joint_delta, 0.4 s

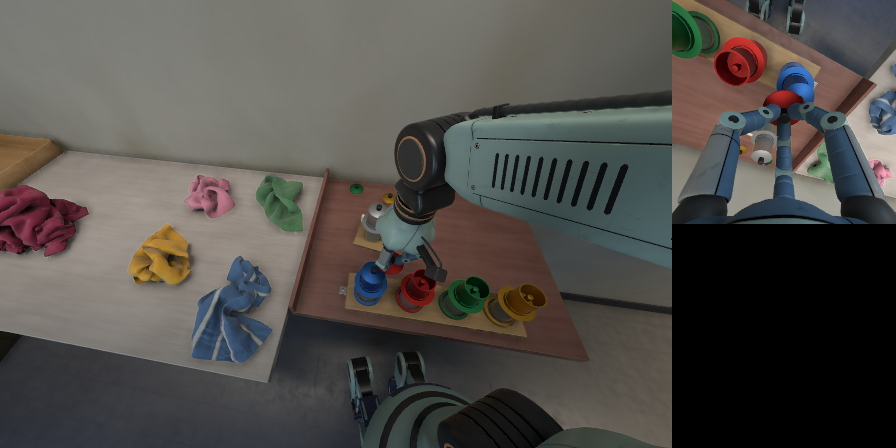R joints -16 -19 128 -3 61 -54, 256 68 1021, 0 0 -100, 34 94 1, 11, tips 0 -13 147, 12 7 147, -12 7 147. Torso joints 185. Base. Camera 51 203 1426, 60 -6 -80, -10 -100 0

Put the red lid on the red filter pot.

R669477571531454319489t500509495i488493493m512494493
